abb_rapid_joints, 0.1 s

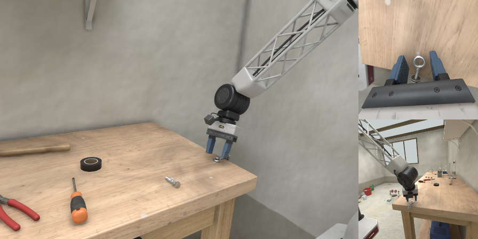R joints -21 -16 38 119 33 44 65, 472 246 914, -13 35 -93, 93 36 0, 46. Camera -131 893 1275, 76 -59 -28, -59 -80 8
MoveAbsJ [-20.6,-16.3,38.5,118.7,32.8,44.0,64.7], vmax, fine, tool0;
g_MoveTo 46.1;

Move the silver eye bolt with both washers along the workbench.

MoveAbsJ [-21.0,-15.9,39.0,118.7,33.4,43.2,64.3], vmax, fine, tool0;
